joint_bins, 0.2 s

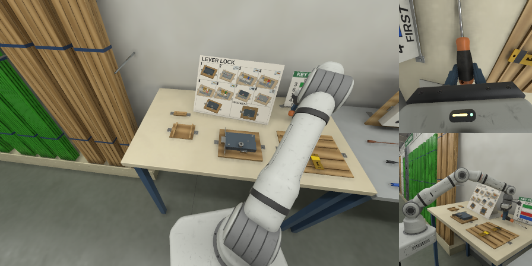R joints 44 52 62 4 70 44, 556 -463 927, 0 9 -100, -100 0 0, 33. Torso joints 477. Base. Camera 1 137 1506, 66 -11 -75, -16 -99 0

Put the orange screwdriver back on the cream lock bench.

129 132 126 132 130 125 71 128 128 128 128
